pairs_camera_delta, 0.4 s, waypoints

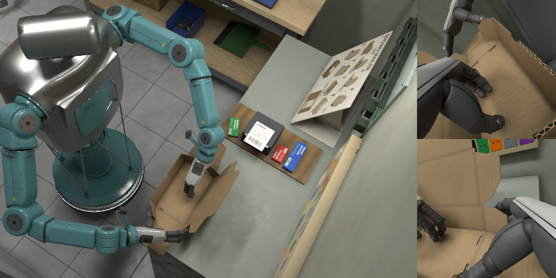R -138 270 1347, 35 -34 87, 87 46 -17, 96, tips 23 -28 116, 22 126 112, 4 112 118. L -53 162 1430, -4 48 88, 40 -80 45, 44, tips 15 -17 124, 21 -76 126, 4 -76 125. Base. Camera 2209, 8 -47 -88

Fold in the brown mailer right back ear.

R: position x=+1 y=+2 z=+2 rotation rx=+0.2 ry=-0.3 rz=+0.1 thumb thumb_x=-14 thumb_y=+8 thumb_z=+3 index index_x=+1 index_y=-3 index_z=+2 middle middle_x=+0 middle_y=-8 middle_z=+2 | L: position x=-2 y=+7 z=+14 rotation rx=+1.7 ry=+0.8 rz=-0.3 grip=+10 thumb thumb_x=+0 thumb_y=+1 thumb_z=+1 index index_x=+0 index_y=-19 index_z=+0 middle middle_x=+0 middle_y=-1 middle_z=+0 | base forward=+0 left=+0 turn_left=+0.0
